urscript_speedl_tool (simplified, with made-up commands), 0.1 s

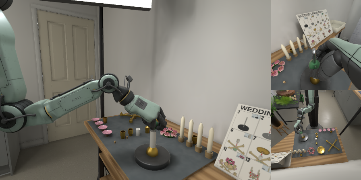R 85 247 572, 29 82 49, 85 2 -53, 33, tips 20 29 149, 31 80 150, 8 81 150, -13 51 67. Base. Camera 1277, 0 18 98, 100 -3 0

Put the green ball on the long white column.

speedl(in_tool([-0.019, 0.002, 0.027, 0.00, 0.00, 0.00]), a=5)
rq_move(214)
set_thumb([0.000, 0.000, 0.000])
set_index([0.000, 0.000, 0.000])
set_middle([0.000, 0.000, 0.000])
set_ring([0.000, 0.000, 0.000])
set_base([0.000, 0.000, 0.00])
